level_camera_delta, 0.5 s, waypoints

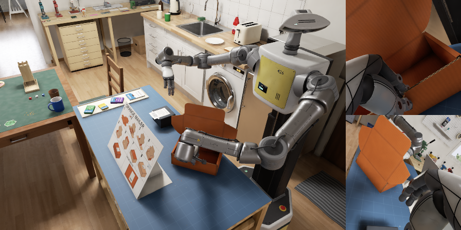R -20 768 1300, 1 98 -21, 7 -21 -98, 58, tips 12 13 134, 26 88 136, 7 88 135, -11 43 71. L 99 929 867, 4 99 13, -30 14 -94, 0, tips 17 -43 134, 27 -54 136, 7 -56 135, -11 -45 62. Base. Camera 992, -1 59 81, 100 1 0

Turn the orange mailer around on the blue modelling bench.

R501500500500500500501t500500500i500500500m500500500r500500500 L527500501500458500501t505461478i493520490m498518489r500499498 B500500500
